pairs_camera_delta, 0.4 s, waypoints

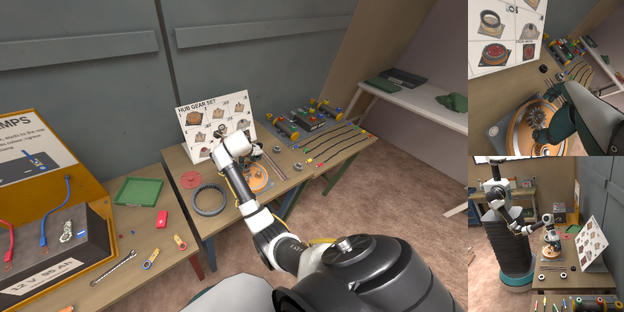R 55 28 768, -4 69 72, 58 -57 58, 67, tips 15 6 124, 24 88 125, 6 88 125, -10 40 66, -22 39 59. Base. Camera 648, 4 -69 -72

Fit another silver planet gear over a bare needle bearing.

position x=+59 y=-53 z=+21 rotation rx=+0.3 ry=-7.4 rz=-7.7 grip=+1 thumb thumb_x=+0 thumb_y=+0 thumb_z=+0 index index_x=+0 index_y=+1 index_z=+0 middle middle_x=+0 middle_y=+0 middle_z=+0 ring ring_x=+0 ring_y=+0 ring_z=+0 little little_x=+0 little_y=+0 little_z=+0 | base forward=+0 left=+0 turn_left=+0.0
